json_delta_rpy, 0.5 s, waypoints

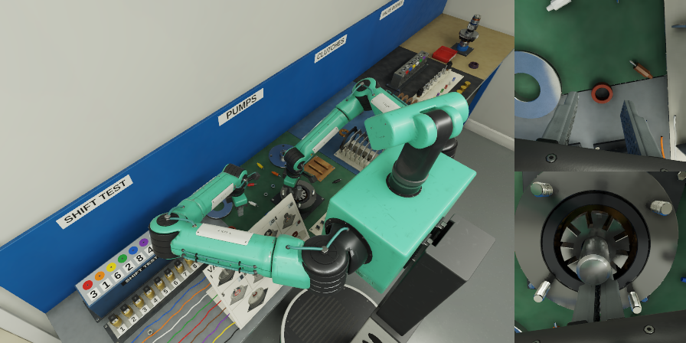R 491 -134 63, 0 0 -100, -35 94 0, 3. L 546 133 140, 0 0 -100, -94 34 0, 45. Base. Camera -68 572 1273, 47 -42 -77, -69 -73 -2

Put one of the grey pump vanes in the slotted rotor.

{"right": {"position": {"x": -0.4, "y": -0.1, "z": -0.5}, "rotation": {"roll": 0.1, "pitch": 0.0, "yaw": 0.0}, "grip": 0.15}, "left": {"position": {"x": 0.3, "y": 0.4, "z": -0.3}}, "base": {"forward": 0.0, "left": -0.2, "turn_left": 0.0}}
